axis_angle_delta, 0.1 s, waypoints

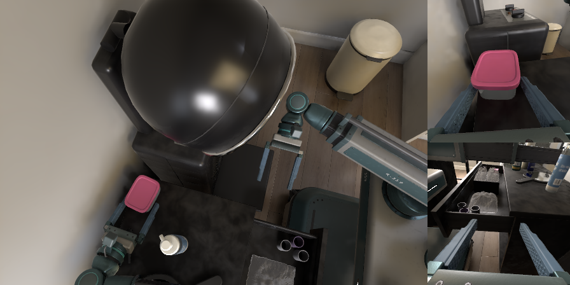R 442 -99 25, 3 93 -37, 100 -3 0, 80. L 808 67 15, -4 -91 -41, -100 4 0, 80. Camera 556 110 796, 12 -34 -93, -96 -27 -2

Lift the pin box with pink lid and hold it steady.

left position: 0.0 -0.3 0.0
